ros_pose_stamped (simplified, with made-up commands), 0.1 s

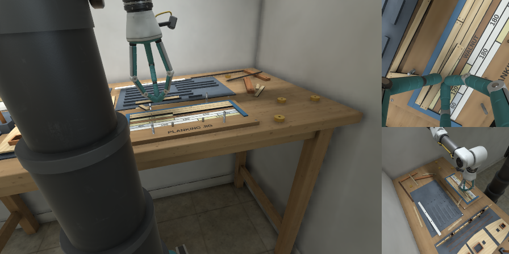R 263 -140 888, 8 -6 -100, -99 15 -8, 2, tips 0 -13 199, 4 3 199, -4 3 199. Base. Camera -240 -78 1070, 84 -25 -49, -32 -95 -6
pose: {position: {x: 0.2629, y: -0.1398, z: 0.8884}, orientation: {x: -0.652, y: 0.757, z: -0.047, w: 0.009}}
gripper: {position: 0.0022}
thumb: {thumb_x: 0.0000, thumb_y: -0.0129, thumb_z: 0.1985}
index: {index_x: 0.0040, index_y: 0.0025, index_z: 0.1991}
middle: {middle_x: -0.0042, middle_y: 0.0026, middle_z: 0.1989}
base: {forward: 0.0000, left: 0.0000, turn_left: 0.000}

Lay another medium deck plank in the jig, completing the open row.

pose: {position: {x: 0.2510, y: -0.1183, z: 0.8732}, orientation: {x: -0.669, y: 0.741, z: -0.050, w: 0.009}}
gripper: {position: 0.0059}
thumb: {thumb_x: 0.0000, thumb_y: -0.0016, thumb_z: 0.1946}
index: {index_x: -0.0114, index_y: -0.0066, index_z: 0.1917}
middle: {middle_x: 0.0111, middle_y: -0.0060, middle_z: 0.1915}
base: {forward: 0.0001, left: -0.0001, turn_left: 0.000}
